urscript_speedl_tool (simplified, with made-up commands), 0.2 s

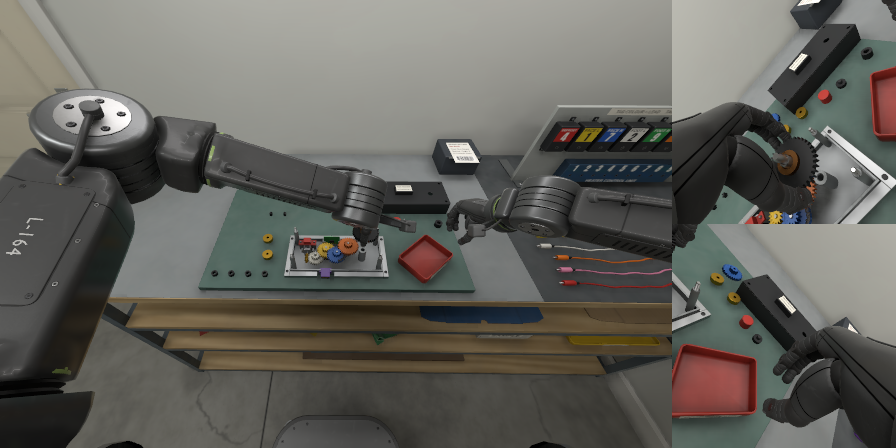R 261 430 348, 0 100 0, -16 0 99, 25, tips 12 21 105, 20 58 106, 5 58 105, -8 34 56, -18 33 50. L 63 426 353, 0 100 0, -18 0 -98, 51, tips 12 -8 104, 20 -71 105, 6 -72 105, -9 -36 47, -18 -35 43. Base. Head 0 49. Camera 557, 0 75 66, 100 0 0

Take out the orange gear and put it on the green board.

right: speedl(in_tool([0.000, 0.000, 0.000, 0.00, 0.00, 0.00]), a=5)
right: rq_move(177)
right: set_thumb([0.000, 0.000, 0.000])
right: set_index([0.000, 0.000, 0.000])
right: set_middle([0.000, 0.000, 0.000])
right: set_ring([0.000, 0.000, 0.000])
right: set_little([0.000, 0.000, 0.000])
left: speedl(in_tool([-0.112, 0.026, -0.001, 0.00, 0.00, 0.00]), a=5)
left: rq_move(139)
left: set_thumb([0.000, 0.000, 0.000])
left: set_index([0.000, 0.000, 0.000])
left: set_middle([0.000, 0.000, 0.000])
left: set_ring([0.000, 0.000, 0.000])
left: set_little([0.000, 0.000, 0.000])
set_base([0.000, 0.000, 0.00])
set_head([0.00, 0.00])
